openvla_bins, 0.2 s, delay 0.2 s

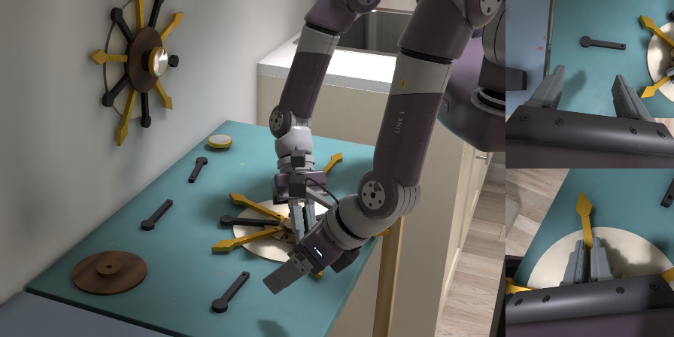R 96 129 1317, 12 97 -23, -98 7 -18, 11. L 51 151 1093, -57 53 63, 49 -39 78, 70. Base. Camera 1550, 1 -89 -45

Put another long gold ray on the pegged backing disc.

128 128 128 128 128 128 70 128 128 128 128 128 128 189 128 128 128
